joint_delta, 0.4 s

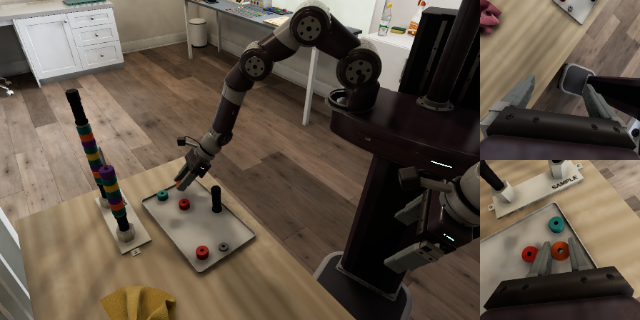R joints 65 55 62 45 130 28 21, 343 -608 50, 57 -36 -74, -54 -84 -1, 34. L joints -6 32 -3 117 37 41 77, 421 59 327, -5 -40 -92, -98 -16 12, 94. Torso joints 812. Base. Camera 873 60 763, -63 -49 -60, -61 79 0

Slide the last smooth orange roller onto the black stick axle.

R463330482638429468584467 L500500500499500500501500 B500500500
